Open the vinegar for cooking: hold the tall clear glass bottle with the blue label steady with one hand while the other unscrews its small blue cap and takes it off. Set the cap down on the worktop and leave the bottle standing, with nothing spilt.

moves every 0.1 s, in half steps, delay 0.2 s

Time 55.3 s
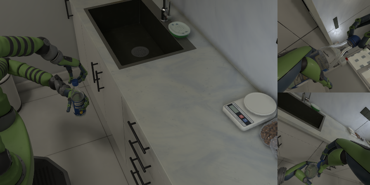C543 R417764551500600499591501541027t515523647i523563643m506566643e355666462 L417799538515499401401499485051t514495649i522421643m506438644e298804630

R500498494502424501500t501526498i499486496m500489497
R500498494502432501500e586500447
R501498492502436501500t501524498i499487496e578506457 L498496499
R502500494501438503500t501522498i498489496m501490496e578510465
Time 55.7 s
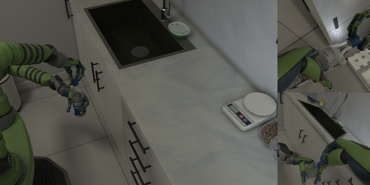C543 R417764550501600500552500586025t515524647i523562643m505566644e373664449 L417799538515499401401499485051t514496649i522421643m506438644e297804630

R502500494501440503500t500519499i498491497m501490497
R502500494499440502500t500516500i498492498m501492498e572516480
R502500494499438502500t500513500i499495498m500494498e563516488
R501498496499434502500t500511500i499495499 L499496497
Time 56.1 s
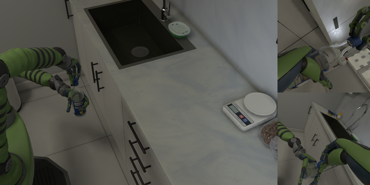C543 R418764549501600500515500599026t515523647i523563643m506566644e387666443 L417799538515499401401499485051t514496649i522421643m506438644e297804630

R503500497501430503500
R504500495501426503500t500513500i499494498m500493498
R504500495499410504500e576538526
R503500497499392504500
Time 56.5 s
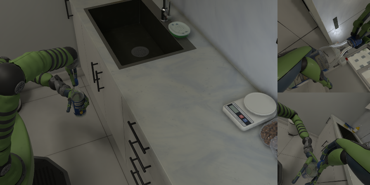C543 R418764549501600500475500597027t515523647i523563643m506566643e399670442 L417799538515499401401499485051t514496649i522421643m506438644e297804630

R504500499499380502500
R507500498499376502500t500514500i499493498
R506500500497376501500t500515500 L499498497
R506500500497376501500
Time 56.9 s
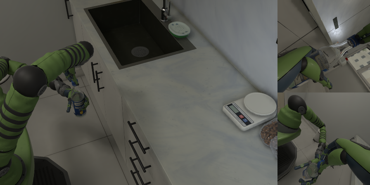C543 R419764549501600501411500545027t515523647i523563643m506566643e414680452 L417799538515499401401500485051t514496649i522421643m506438644e297804630

R504500501497376501500e533566602
R504498501497374501500
R501498503496374499500
R501500503496376499500 L499496497504500499500
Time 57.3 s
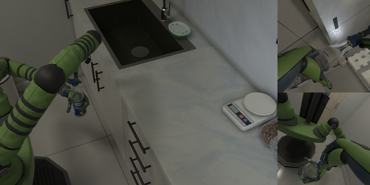C543 R420764550500600502406500466027t515523647i523563643m506566644e421691470 L417800538515499401401500485051t514496649i522421643m506438644e297805630

R499500504499376497500 L499498497
R497500503498378499500
R497498501496396499500t501513500i499494498e476506538
R496498501497420497500
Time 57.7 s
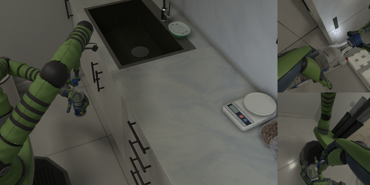C543 R420764551499600502451501413027t514523647i523563643m506567644e419698482 L417800538515499401401500485051t514496649i522421643m506438644e297804630

R496494499499452497500e477488511
R499490497
R501482498500506500500t501510500i499495499e479486505
R499476497500522500500t501507500i500497499m500494498e475484504
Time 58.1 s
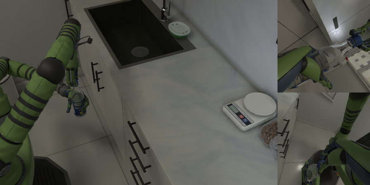C543 R420763551500600500487500401027t515523647i523563643m506566644e415696485 L417800538515500401401500485051t514496649i522422643m506438644e297804630

R499472496500530500500e473482505
R499474496500530500500e477486505
R501478496500530500500i499497499 Lt502481501
R499486496500528500500
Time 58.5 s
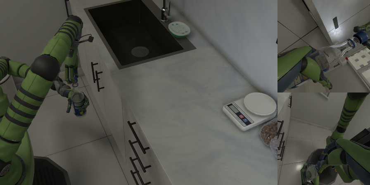C543 R420758551500600500469500405028t515522647i523563643m506566644e410693485 L417800538515500401401500485051t514496649i522422643m506438644e297804630

R499492496500518500500
R499496497
Lt502480502
hold
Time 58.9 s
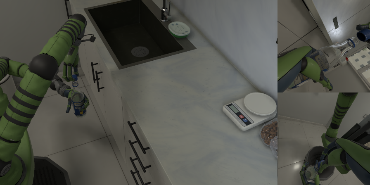C543 R420757551500600500459500409028t515522647i523564643m506566644e410692485 L417800538515500401401500485054t514499649i522421643m506438644e297804630

hold
R500484487500502500500e491488495
R502470475500504500500e477474488
R507460467501514498500e471466479
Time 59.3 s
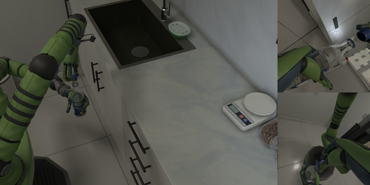C543 R420757551499600500459500409028t515522647i523564643m506566644e410692485 L417800538515500401401500485052t515497649i522422643m506438644e297804630

R512462464500526500500e479470474 L501492498
R526468460500536500500e498480470 L511476499
R540476457500540500500e512488466 L523456501504498499500
R551484456500540500500 L537428502504492499500
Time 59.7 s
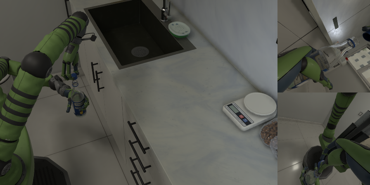C543 R424749543500600500443500418028t515522647i523564643m506566644e406686479 L418798538515500401401500485052t515497649i522422643m506438644e298803631

R555490458500540500500 L546406503503486499500
R554496459500542500500 L550392502503482499500
R554496459500542500500 L552390501503480499500
R556496460500542500500 L552388501503478499500
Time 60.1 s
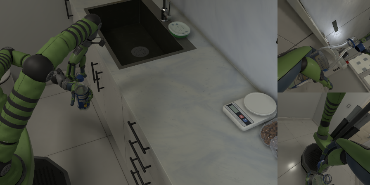C543 R433748537500600500425500434028t515522647i523564643m506566644e410685473 L426784539522500403403500478052t515497649i522422643m506438644e308785638

R556496460500542500500 L551390500502478501500
R556496460500542500500 L550390502502478501500t501481501
R556494460500542500500 L554392502503480499500
R556494460500542500500 L564400503503480499500
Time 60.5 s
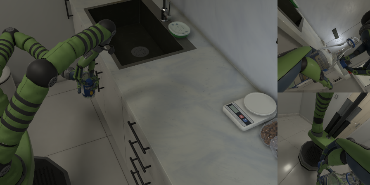C543 R445748529500600500408500460028t515522647i523564643m506566644e415685467 L438761541537500407407500463054t515499649i522421643m506438644e319755641

R556496460500542500500 L576410505503478499500
R557498458501542498500 L589424505503478499500
R556496460503542499500 L597436506503478499500
R554494459502540501500e514502477 L604450506502480501500
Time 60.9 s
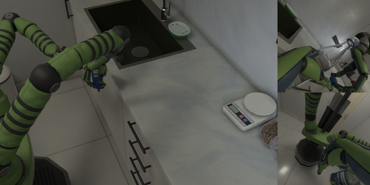C543 R455747523500600500401500484028t515522647i523564643m506566644e419686461 L451746542547500412412500453055t515500648i522421643m506438644e329732636

R556496460500540500500 L607458507504478501500
R556496460500542500500 L611468509504478501500
R556496460500542500500 L613476509504478499500
R556496460501542498500 L615482510504478501500
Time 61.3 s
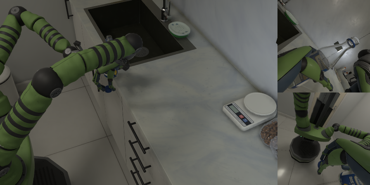C543 R466747516500600500401500511028t515522647i523564643m506566644e421686456 L473739544558500419419500442055t515500648i522421643m506438644e344721628

R554498461501542498500 L615488510504478501500
R555496462501542498500t500509500m500493497 L615490510504478501500
R555498462500542500500 L615496510504478501500
R557500463500542500500 L615496510504478501500
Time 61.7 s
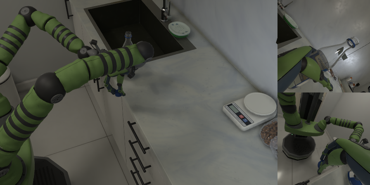C543 R477746509500600500408500539028t515522647i523564643m506566644e424687451 L495736547569500427427500431055t515500648i522421643m506438644e360719619

R555500462500540500500 L616498508504478501500
R557500465500540500500 L616498508504478501500
R556502466500542500500 L616500508504478501500
R558506467501542498500 L615500510504478501500
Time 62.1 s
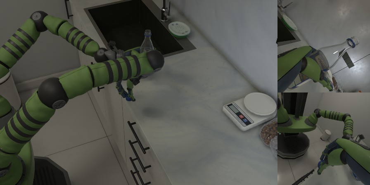C543 R490747501499600500424500565028t515522647i523563643m506566643e428689447 L521736550579499438438501421055t515500648i522421643m506438644e377721608

R557508469501542498500 L613502509502478501500
R558512471501542498500 L613508509502476501500
R557516475500542500500 L607520509503478503500
R558522480500542500500 L584536508503484503500
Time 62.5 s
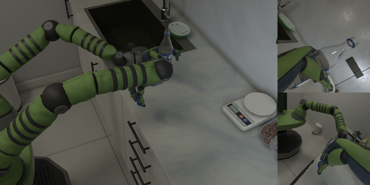C543 R500748496500600500442500582028t515522647i523563643m506566643e431692444 L541736552585499448448500415055t515500648i522421643m506438644e392727593

R558528486501540498500 L556548509
R557540494501536498500 L531552509
R557550501501530498500t500510500e530538517 L516544508
R548560502 L507532504
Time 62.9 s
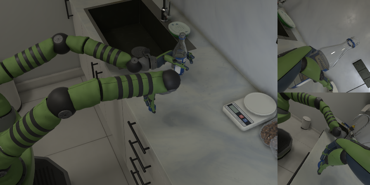C543 R512754494500600500465500594028t515522647i523563643m506566643e434696443 L554744554588499453453500412055t515500648i522421643m506438644e402736582

R535560504501508498500 L503522503
R519552500t500509501
R508540501
R500528500 L496496501501500503500
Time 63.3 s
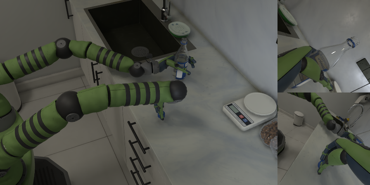C543 R520766494500600500474500596028t515522647i523564643m506566643e440702446 L556750555589499454454501411055t515500648i522421643m506438644e403740582

R497518501t500511500i499495499m500493497
Rt500516500i499493499m500492497 L498496499
Rt500518499i499492498m500491497
Rt501521499i499491498
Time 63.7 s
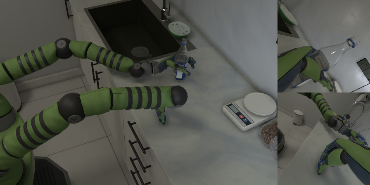C543 R520770494500600501474500596027t515522647i523563643m506566643e440703445 L555750555589500454454500411055t515500648i522421643m506438644e403740582

Rt501523498i499490496m500490496
Rt501524499m500489496
Rt501520499i499491497m500490496
Rt501517500i499494498m500492497 L496496501501500503500
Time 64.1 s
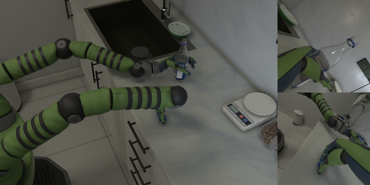C543 R520770494500600501474499596026t515523647i523562643m506566643e440703445 L556750555589500454454500411055t515500648i522421643m506438644e403740582

Rt500515500m500491497 L495496502
Rt500514500i499495499
Rm500492497
Rt501516500m500491497 L497494501
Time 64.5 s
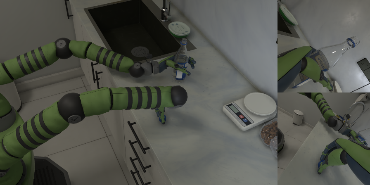C543 R520770494500600501474499596026t515523647i523562643m506566643e440703445 L555750555589500454454500411055t515500648i522421643m506438644e403740582

Ri499493498
hold
Rt500508500i499497499m500495499 L497498501500500500500t500490502i500505500m500503500
Rt500500499i500501500m500499500 Lt501500500i500499500m500501500
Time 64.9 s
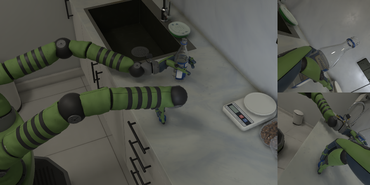C543 R520770494500600501474499596026t515523647i523563643m506566643e440703445 L555750555589500454454500411055t515500648i522421643m506438644e403740582

Rt500499500m500501500 Lt500501498m500499500
Rt500499500i500502500m500502500 Lt500501497i500498500m500498500
Rt500499501i500502500m500503500 Lt500498498i500499500m500498499
Rt500498500i500503500m500503500 Lt500496500i500501500m500500499
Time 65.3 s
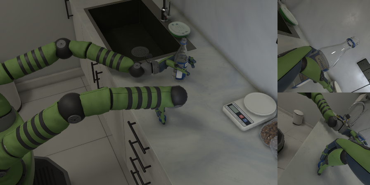C543 R520770494500600501474499596031t515520647i523564644m506568643e440703445 L555750555589499454454500411070t514510645i522417643m506434645e403740582

Rt500497500i500503500m500503500 Lt500504501i500492501m500490499
Rt500497500m500501500 Lt501512498i501485501m500480499
Rt500497500m500498500 Lt501513497i501482500m500469498
Rm500497500 Lt501515494i501489499m500475499
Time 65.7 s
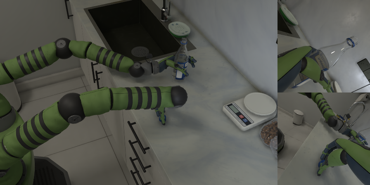C543 R520770494500600500473500596037t515518647i523568644m506571644e440703446 L555750555589500454454500411093t515519643i523404644m506418644e403740582

Rt501499500 Lt501508497i500499500m500487500
Lt500503500i500503500
L496498499t500498502
Lt499497501i500502500
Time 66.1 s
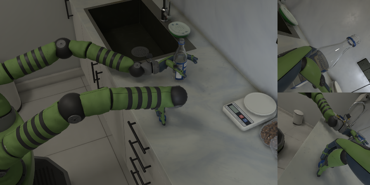C543 R520770494500600500473500596037t515516647i523568644m506568644e440703446 L555750555589500454454500411114t516528641i523399644m506400643e403740582

R498488499t500491499i500506500m500506500 L496498501t500496501
R496468499t500485498i500511500m500511500 L494498506t500496501
R491440497t500483497i500515500m500515500 L490498511t500496501
R482414496 L484496516t500496501
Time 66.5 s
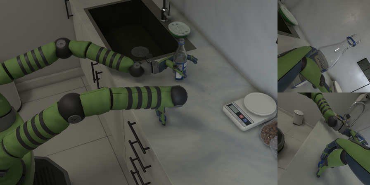C543 R520767494500600500474500596055t515506646i523576644m506576644e440703445 L555750555589500454454500411108t515524642i523400644m506400643e403740582

R471400492 L476496519t500496500
R462398487 L467496522t500496500
R458408486 L456496529
R458424486 L445498530e463490559
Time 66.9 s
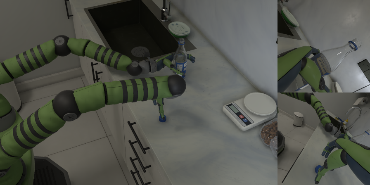C543 R515749492500600501473500596070t516499645i523584644m506584644e435697443 L550750559589500454454500411103t516518643i523400644m506400643e400738587

R466442488 L432496538e451482568
R474458491 L419494544
R481474493 L412486546
L414482547
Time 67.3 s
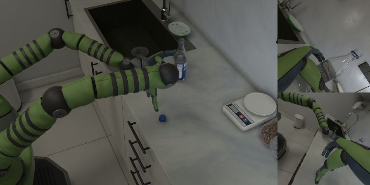C543 R510739490500600501473500596070t516499645i523584644m506584644e430690440 L539750565589500454454500411102t516517643i523400644m506400643e391733600

L423476539
R498498499 L438472534
L457476521
hold
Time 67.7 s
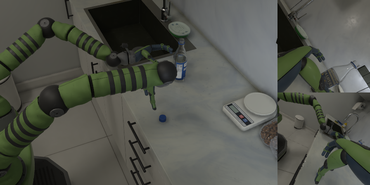C543 R509738490500600500473500596070t516499645i523584644m506584644e429690440 L524746573589500454454500411102t516517643i523400644m506400643e378725610

hold
L498498499
hold
hold
hold
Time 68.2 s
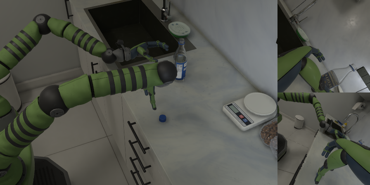C543 R509738490500600500473500596070t516499645i523584644m506584644e429690440 L522744574589500454454500411102t516517643i523400644m506400643e375724611

hold
R496498501
L499496497
hold
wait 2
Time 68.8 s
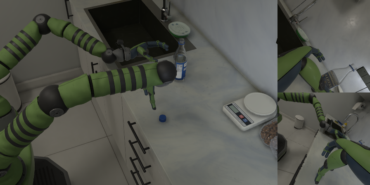C543 R508738490500600500473500596070t516499645i523584644m506584644e429689440 L522744574589500454454500411102t516517643i523400644m506400643e375724611

hold
hold
hold
hold
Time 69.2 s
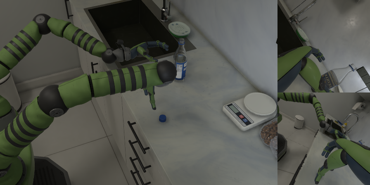C543 R509738490500600500473500596070t516499645i523584644m506584644e429689440 L522744574589500454454500411102t516517643i523400644m506400643e375724611

hold
hold
hold
